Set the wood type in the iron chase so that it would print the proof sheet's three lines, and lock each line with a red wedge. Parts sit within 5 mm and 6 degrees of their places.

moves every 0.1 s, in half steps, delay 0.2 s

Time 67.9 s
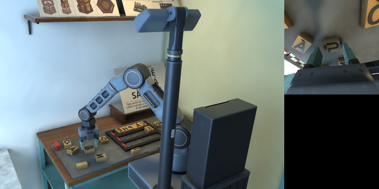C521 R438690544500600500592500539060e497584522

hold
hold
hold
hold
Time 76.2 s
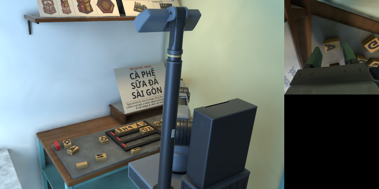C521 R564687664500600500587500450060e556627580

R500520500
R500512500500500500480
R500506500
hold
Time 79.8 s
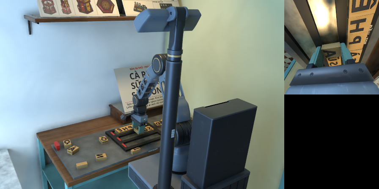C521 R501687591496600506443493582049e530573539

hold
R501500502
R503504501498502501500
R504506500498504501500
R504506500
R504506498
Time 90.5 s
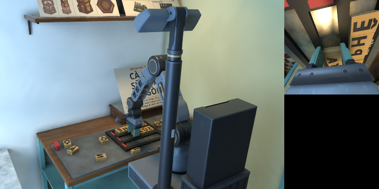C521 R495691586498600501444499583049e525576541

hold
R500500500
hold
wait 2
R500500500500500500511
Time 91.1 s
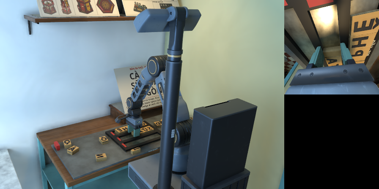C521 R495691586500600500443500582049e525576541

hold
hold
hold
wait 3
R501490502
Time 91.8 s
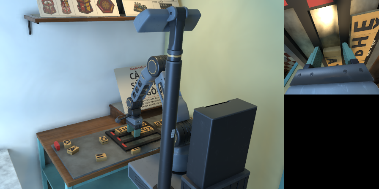C521 R495691586500600500443500582060e525576541

R503478501
R506472504
R512474513500502500500
R533482532500506500500
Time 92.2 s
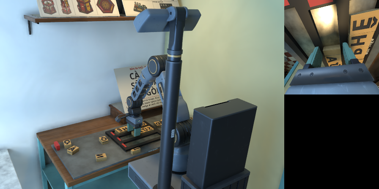C521 R495689586500600499443500582060e525575540

R554488553500508500500
R575494573500510500500
R584496584500510500500
R589500587500512500500
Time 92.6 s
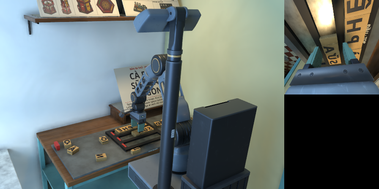C521 R504684595499600499447500585060e531575543

R590502588502512499500
R583506581501510497500
R569508567501508497500
R543508541
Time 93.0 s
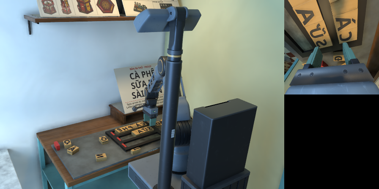C521 R523684614499600500455500589060e539580553

R521506520502502499500
R507504508502502499500
hold
hold
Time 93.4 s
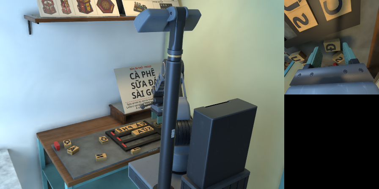C521 R531686622500600500457500590060e541583556

hold
hold
R497510499500504500500
R497520499500508500500
R500526500
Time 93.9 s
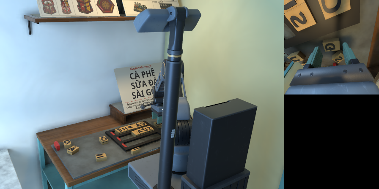C521 R531686622500600501458499591060e541583557

R500526500500502500500
R500518500
R500512500500500500480
hold
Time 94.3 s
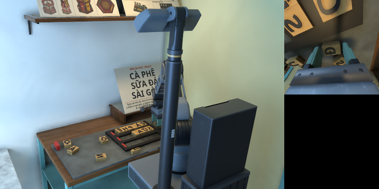C521 R531692622500600500461500592060e540586559

hold
R500500500
hold
hold
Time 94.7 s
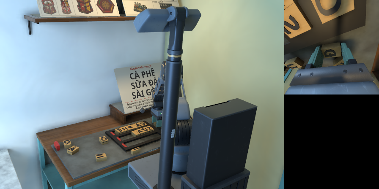C521 R531693622500600500461500592050e540586559

R500498500
R500484500
R500468500
R499456498
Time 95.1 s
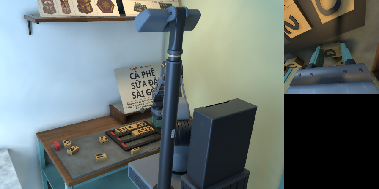C521 R531691622500600500461500592049e541585559

R495452493
R478464479500498500500
R458480461501494502500
R436490444503490501500
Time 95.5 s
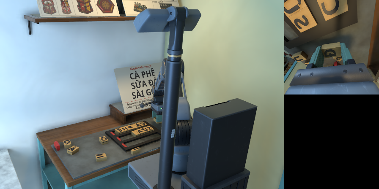C521 R530683621500600501461499592049e541582555

R421492429503488501500
R413496419503488503500
R415498418503488503500
R412502417503486503500
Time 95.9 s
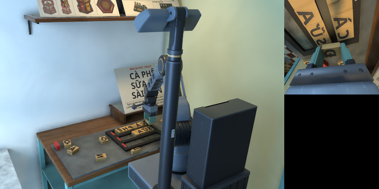C521 R513681605499600503453497588049e535575544

R413504419502486504500
R423508428502488504500
R437514441501492502500
R459520463501494502500
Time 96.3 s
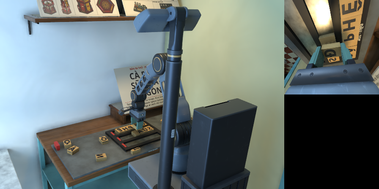C521 R495682588497600505445494583049e529571535

R480524482
R493520494
R499516498
R500508500
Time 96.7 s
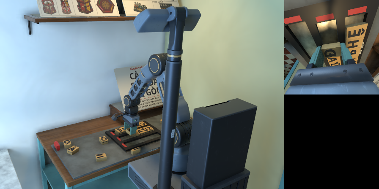C521 R490686583496600505443493582049e526572534

hold
R500500500
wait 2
R501502502
R501504502
R503506501500502500500
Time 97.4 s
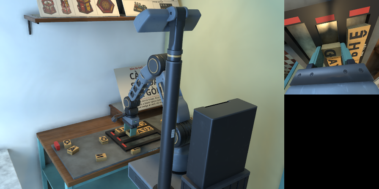C521 R489687582496600506443493582049e525573535

R504506498
R504508498499500498500
R502508499497500497500
R501510502494500496500
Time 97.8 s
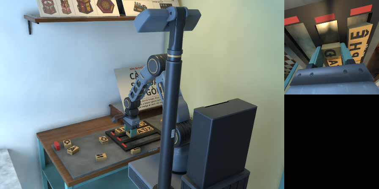C521 R490689583496600505444493582049e524573536

R503510503494500496500
R504510505494500496500
R503506503
hold
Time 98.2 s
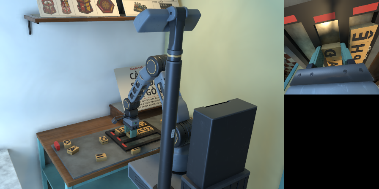C521 R490691583499600502444498583049e523575538

R503502503500500500500
hold
R500500500
hold
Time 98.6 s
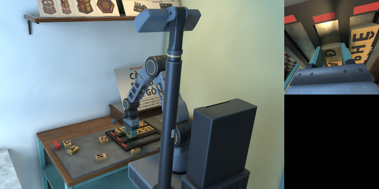C521 R490691583500600500444500583049e523576539

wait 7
R500500500500500500511
hold
hold
hold
hold
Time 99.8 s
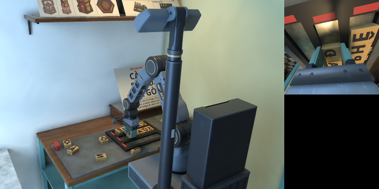C521 R490691583500600500444500583049e523576539

hold
R500496500
R503486501
R501476502
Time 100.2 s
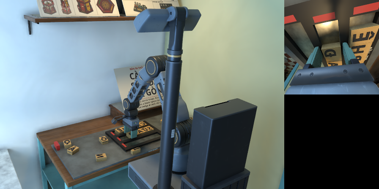C521 R490691583500600500444500583060e523576539

R495472498500502500500
R481476491500508500500
R456484477500520500500
R431492463500530500500
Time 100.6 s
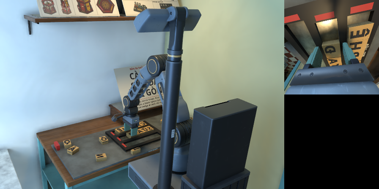C521 R490687583500600500444500583060e524574537

R409494453500540500500
R401494448500544500500
R397494445500546500500
R397498445498546501500
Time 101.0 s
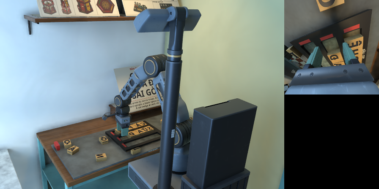C521 R473684574500600501467500595060e516575532

R396498446499546503500
R396500446501546502500
R397502445501546502500
R396504446499546503500
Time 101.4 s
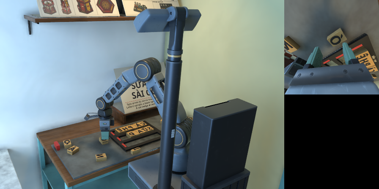C521 R451683562500600500502500600060e505580528

R396506446498546501500
R400508446500544500500
R414510453501538502500
R434508465501530502500
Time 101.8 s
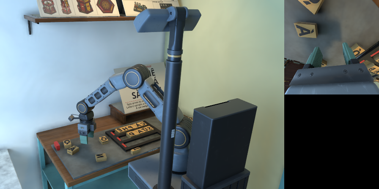C521 R429684549501600500536500593060e493589524

R460506482499518503500
R482504492
hold
R500500500500500500500
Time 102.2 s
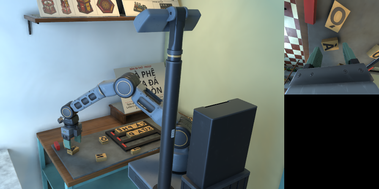C521 R417686543501600500552500585060e488594522

hold
hold
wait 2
R501512502
R502522499
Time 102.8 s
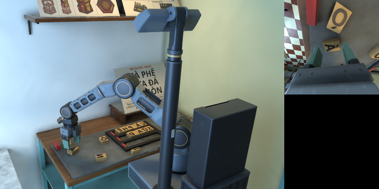C521 R416686542500600500553500585060e487595522

R502528499
R502526499
R500520500
R500512500500500500480
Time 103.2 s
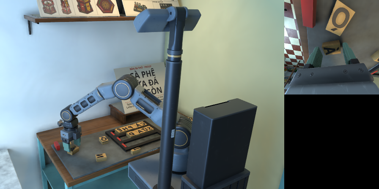C521 R416691542500600500553500585060e486596522

hold
hold
hold
hold
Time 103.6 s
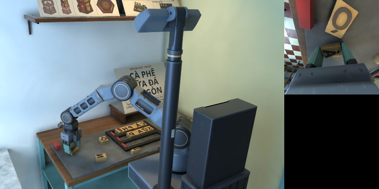C521 R417693542500600500553500585050e485598522

hold
R500496500
R500484500
R500470500
R503456501
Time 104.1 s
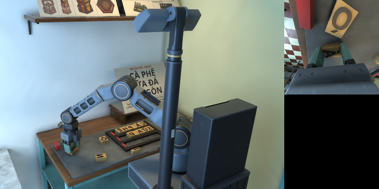C521 R416693542500600500553500585049e485598522

R509450505500496500500
R528462515500486500500
R550478527503474501500
R578488542503460501500
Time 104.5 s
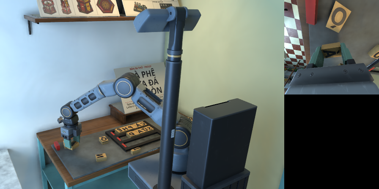C521 R418683543500600500550500587049e490591522

R601490552502450499500
R612494558502444499500
R612496558504444500500
R615498559504444498500
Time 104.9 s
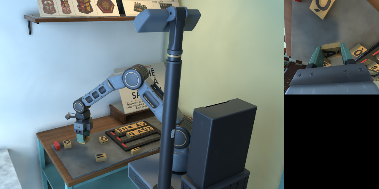C521 R436680553498600501520499598049e503581525

R613500560504444498500
R610504558506442498500
R612508558506442498500
R601510552506450498500
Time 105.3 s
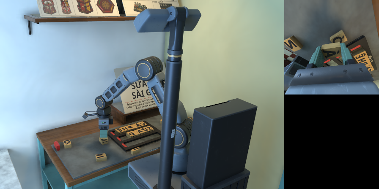C521 R457680564497600503483496599049e513575527

R580514543504460498500
R550520527501474497500
R525524514501488497500
R509522505502496499500
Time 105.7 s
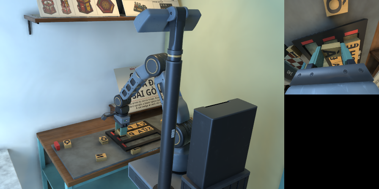C521 R480683576495600505446493584049e523572532

R503516501
R500508500
hold
hold
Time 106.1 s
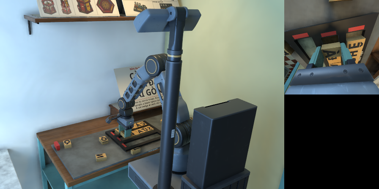C521 R482687577496600506443493582049e522573533

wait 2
R500502500
R501506502
R503508501498502501500
R504506498
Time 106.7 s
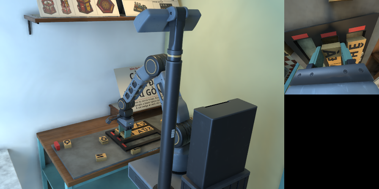C521 R482688577496600506443493582049e522573533

R504506498499500498500
R503508501496500495500
R502512504493500494500
R503510503494500496500
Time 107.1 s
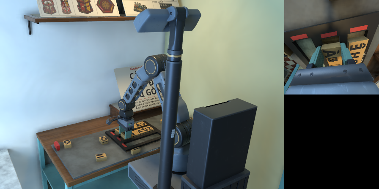C521 R483689577497600505444494582049e521574534

R504508505495500498500
R503506503
R503504501499500498500
R503502501
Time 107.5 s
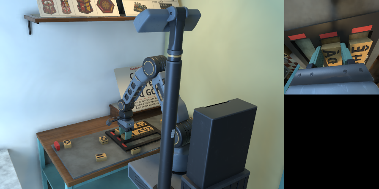C521 R483691578499600500444500583049e519576537

hold
R500500500
hold
hold
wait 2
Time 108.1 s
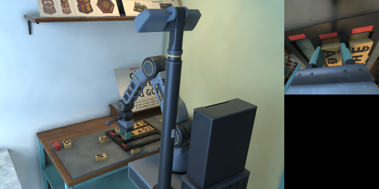C521 R483691578500600500444500583049e519576537

R501500502500500500511
hold
hold
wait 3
R500494500
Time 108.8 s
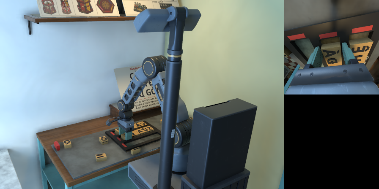C521 R483691578500600500444500583060e519576537

R502482499
R505474502
R509472507500498500500
R522476521500494500500
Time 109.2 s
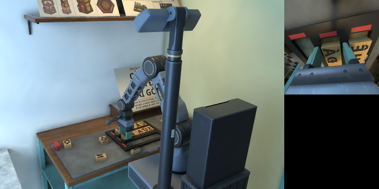C521 R484689578500600500444500583060e521575536

R545484542500488500500
R569492563500482500500
R588494577499478498500
R598494585499474498500
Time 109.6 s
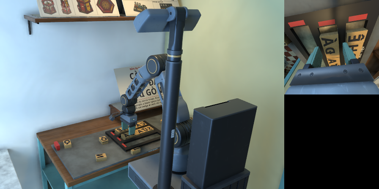C521 R489685583500600500440500580060e524573536

R598494587500474500500
R598498587500474500500
R599502589502474499500
R599504589502474499500
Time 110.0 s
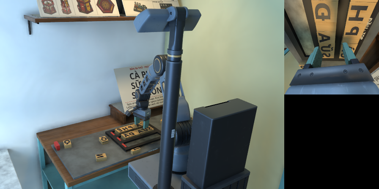C521 R511683604499600499424500566060e534576547

R601506588501474497500
R594508582501476497500
R579510571502480499500
R560508556500484500500
